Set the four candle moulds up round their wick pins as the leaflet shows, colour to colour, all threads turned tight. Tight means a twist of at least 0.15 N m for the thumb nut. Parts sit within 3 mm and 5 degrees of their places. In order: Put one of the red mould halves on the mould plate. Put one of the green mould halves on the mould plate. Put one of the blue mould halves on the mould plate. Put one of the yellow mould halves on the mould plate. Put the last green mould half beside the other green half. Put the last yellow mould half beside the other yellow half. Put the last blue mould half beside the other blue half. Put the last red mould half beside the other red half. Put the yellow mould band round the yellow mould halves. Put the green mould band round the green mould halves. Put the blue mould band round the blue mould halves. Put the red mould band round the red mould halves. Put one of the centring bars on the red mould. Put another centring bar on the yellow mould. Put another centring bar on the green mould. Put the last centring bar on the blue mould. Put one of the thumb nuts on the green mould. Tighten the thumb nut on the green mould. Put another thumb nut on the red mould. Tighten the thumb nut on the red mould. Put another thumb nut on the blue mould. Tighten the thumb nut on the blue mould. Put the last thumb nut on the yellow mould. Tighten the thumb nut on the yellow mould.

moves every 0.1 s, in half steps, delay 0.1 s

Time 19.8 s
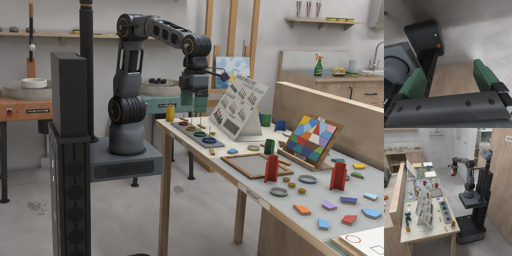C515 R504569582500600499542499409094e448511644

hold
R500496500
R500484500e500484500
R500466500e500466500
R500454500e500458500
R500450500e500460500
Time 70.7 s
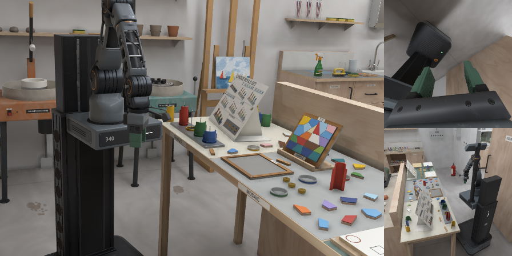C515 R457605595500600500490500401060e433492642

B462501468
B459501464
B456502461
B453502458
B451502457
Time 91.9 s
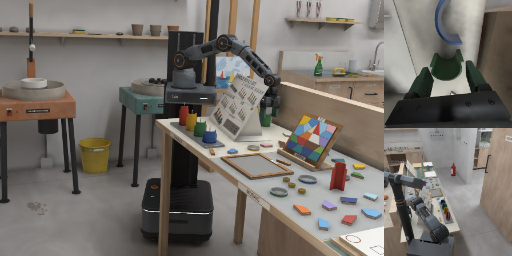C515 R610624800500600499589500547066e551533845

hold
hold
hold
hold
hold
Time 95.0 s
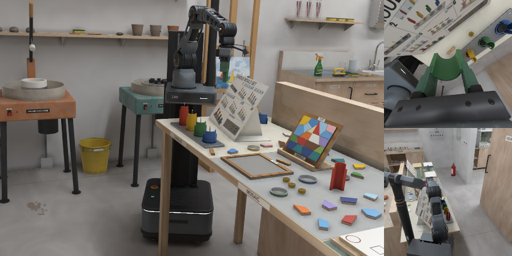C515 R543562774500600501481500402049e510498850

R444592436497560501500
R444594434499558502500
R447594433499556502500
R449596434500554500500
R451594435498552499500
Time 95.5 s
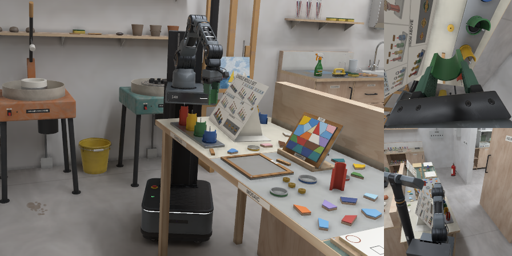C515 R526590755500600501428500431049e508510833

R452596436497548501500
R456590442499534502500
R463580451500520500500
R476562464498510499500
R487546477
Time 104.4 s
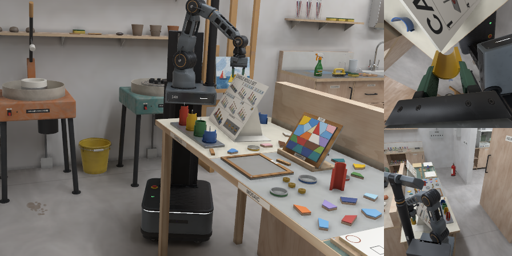C515 R567578846501600500401501511043e502487882

R389462461502484501500
R390472448499482502500
R393480434499480502500
R399488426499482502500
R406498418499482502500
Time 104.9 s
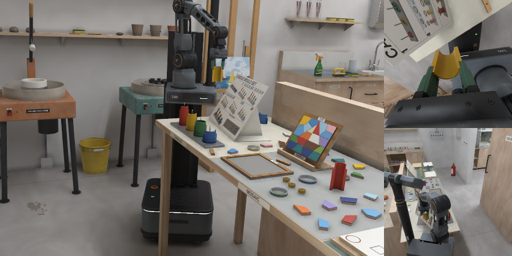C515 R539569837501600500400501496043e487487895

R409504411499480502500
R416512403499482502500
R424520396499482502500
R433528392499482502500
R446536389497482501500
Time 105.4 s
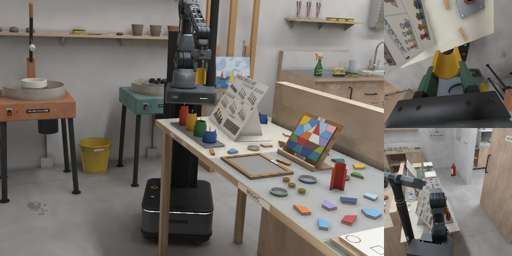C515 R515569813501600501402501479043e494486885

R458544387497484501500
R469552388497486501500
R481564390497486501500
R491574393499490502500
R500584402499494502500
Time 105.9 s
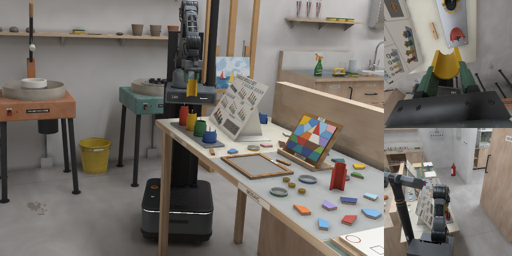C515 R503583781500600501407500463043e496493855

R504594416498498499500
R503598438
R503596461
R503576481
R501552494
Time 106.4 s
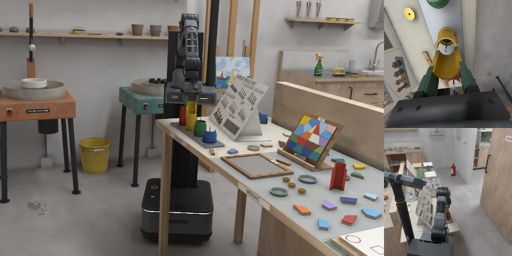C515 R503607761500600501408500460043e498510831

R500526500
hold
hold
hold
R499502497
R500504496497500501500
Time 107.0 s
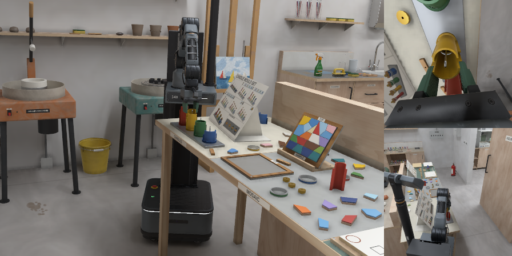C515 R504614760500600500408500460043e498514828

R502506492
R505504491497500501500
R504504493
R501506498
R500508500
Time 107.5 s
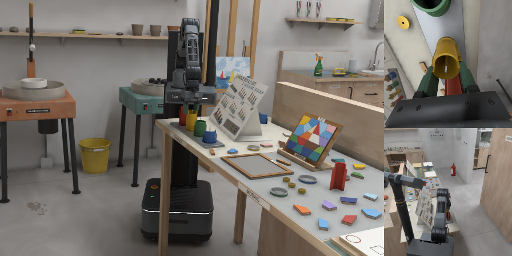C515 R504615759500600498408499460043e499515827

R500510500
R500510500
R500510500
R500508500
hold
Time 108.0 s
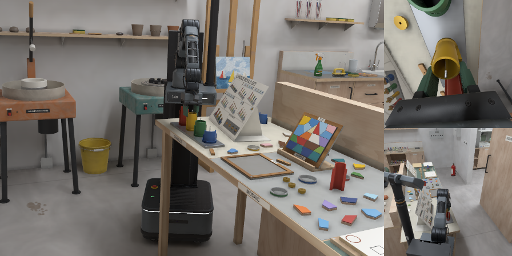C515 R504618759500600498408499460043e499516826

hold
R500504500500500500511
hold
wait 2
R499500502
hold
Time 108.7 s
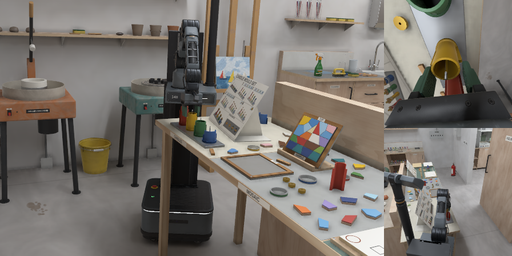C515 R504618758500600498408499460054e499516826

R498494499
R500476500501500498500
R500450500501500498518
R501424498
R500404496
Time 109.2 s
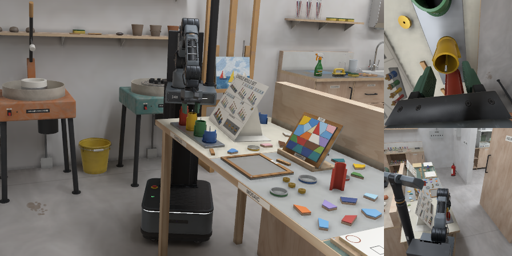C515 R504612759501600498408500460054e498514828

R502390492
R506382489
R511380483
R521386477
R539398469
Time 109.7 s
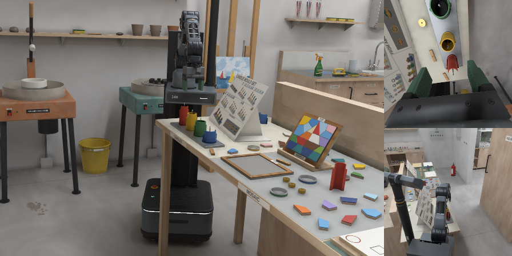C515 R505582756500600498408500461072e498505836

R563422468500492500500
R591452478500476500500
R610478498501460498500
R618490517501446498500
R614492533500440500500
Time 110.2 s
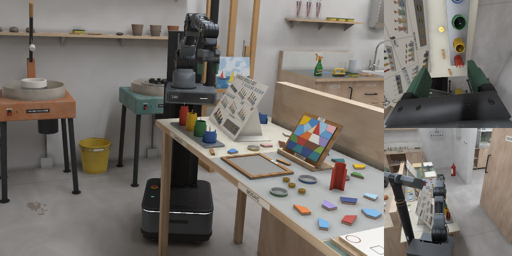C515 R522564751501600498414500450072e506509834

R608492544500438500500
R602490547500438500500
R596490549500436500500
R593490552500436500500
R591490555503438499500
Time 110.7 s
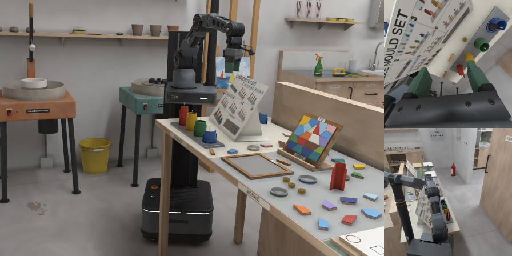C515 R554561762500600499461499408072e517508838

R589492554503440499500
R590494557500438500500
R590494561500438500500
R592494565501438498500
R595496569501440498500
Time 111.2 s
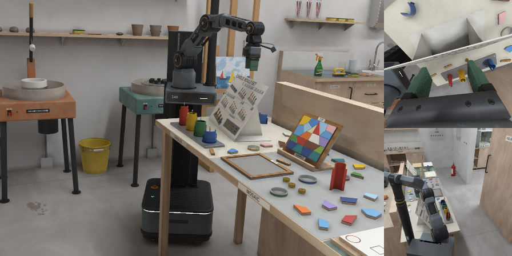C515 R577559776500600500514500401072e527509844

R596502571500444500500
R596506576500454500500
R589512579500476500500
R579526581501492498500
R563546581
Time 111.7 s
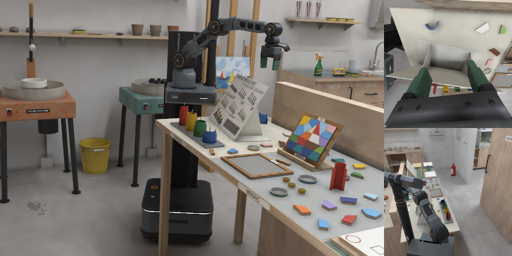C515 R603559796499600500560500420072e540513851

R539568571
R505590555
R478606538
R462612525500500500500
R460612515
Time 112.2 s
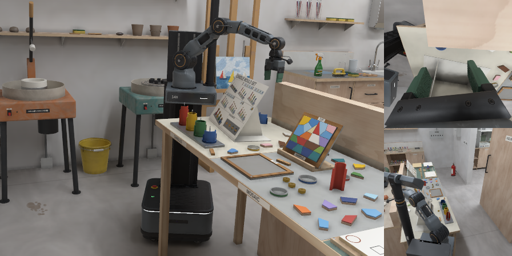C515 R613581816500600500561500421072e543511858

R462614507
R467614503
R477604501
R487584500
R494562499
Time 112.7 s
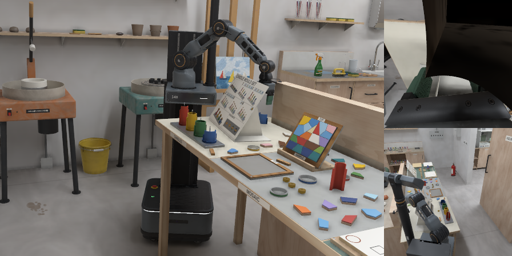C515 R604609818500600501562501421072e545515855

R498540499
R500516500
hold
R500498500
hold
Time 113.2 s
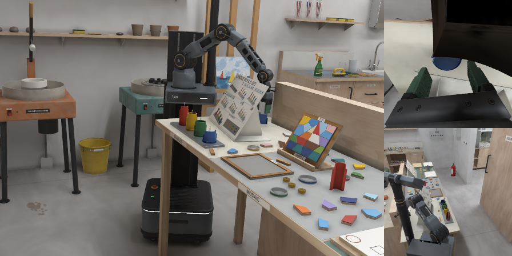C515 R603621818500600500562500421072e548519853

R500506500500502500500
R502518501500506500500
R502530501500508500500
R502532501
R500526500498502499472
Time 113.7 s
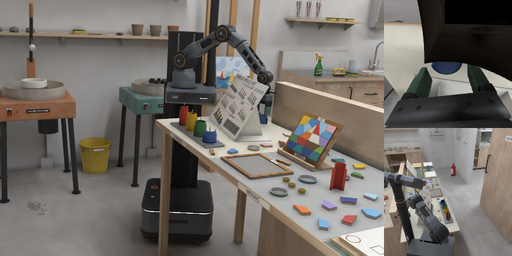C515 R604625818500600500559500419072e549522852

R500514500
hold
hold
hold
hold
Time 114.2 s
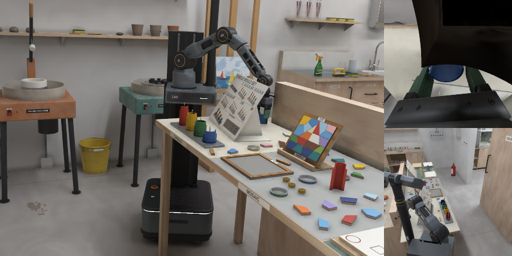C515 R604628818500600500558500418061e550523852

hold
hold
hold
R499480497
R500456500500502500500
R498436521502512501500
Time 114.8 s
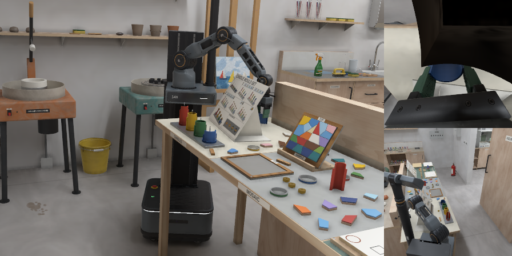C515 R604627817500600500558500418055e549523852

R495424547502524501500
R493424573499538502500
R489430594499548502500
R485440605500556500500
R482446606502558501500
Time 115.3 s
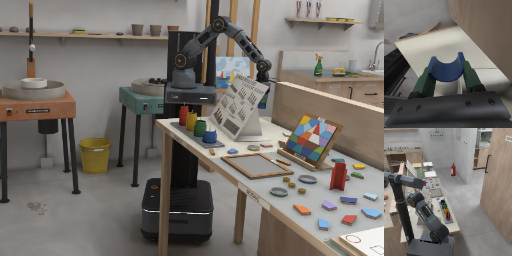C515 R602608833500600499533499406055e542508863

R476452600502556501500
R466456593502554501500
R440460561502552501500
R415460527501552503500
R396458504502556501500
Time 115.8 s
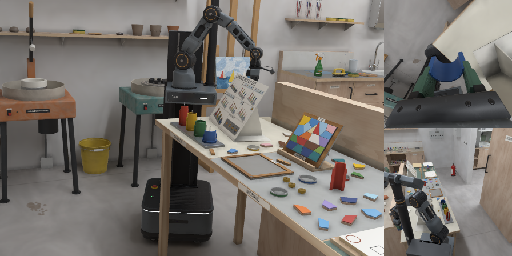C515 R593595857501600500482500402055e528495877

R388456493500560500500
R388456490499558502500
R388456490501556503500
R397460488501548503500
R411466489499540502500
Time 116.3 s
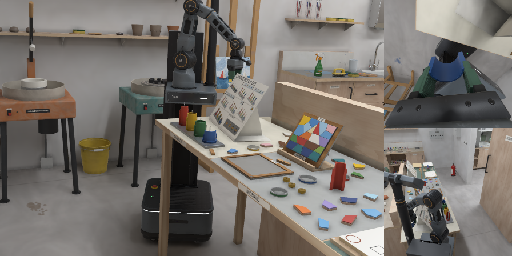C515 R563583857501600500434501425055e499486885

R432478491499530502500
R454488493501520503500
R477496497
hold
hold
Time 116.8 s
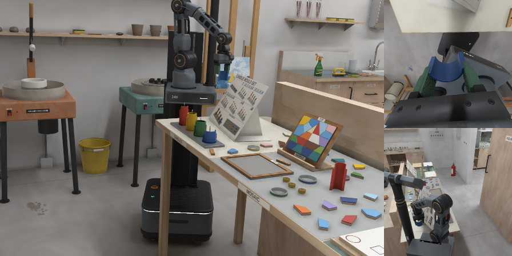C515 R547578855500600500417500444055e484487893

hold
B496500500
B484500500
B470500500
B464500500
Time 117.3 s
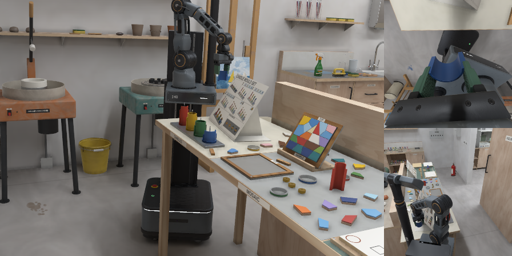C515 R547578859500600501417500444055e484487896

B469500500
B482500500
B495500498
B500500492
B501500483
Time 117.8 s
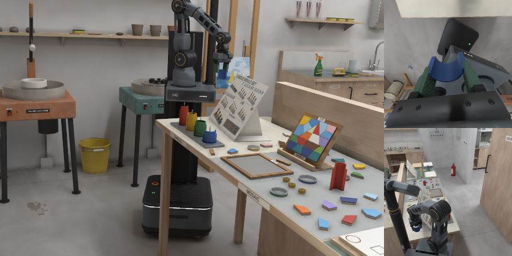C515 R547578870500600500417500444055e484487908

B500500474
B500500467
B500500460
R498500499 B500500454
R498500499500502500500 B500500448
